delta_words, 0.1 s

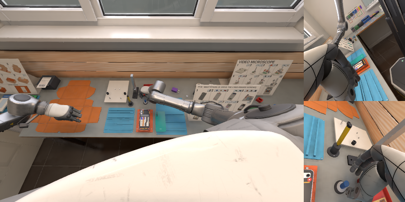R -55 771 470, 0 100 0, -83 0 56, 37, tips 14 24 134, 25 77 135, 7 78 135, -11 43 71. L -408 597 217, 30 95 0, -95 30 0, 0, tips 23 -48 87, 19 -50 134, 6 -47 80, -11 -44 71. Base. Head -18 60. Camera 837, 0 87 50, 100 0 0

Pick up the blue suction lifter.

R down 15t500501500i501500500m500500500r500500500 L right 0t500500500i499499500m500500500r500500500 B500500500 E501500
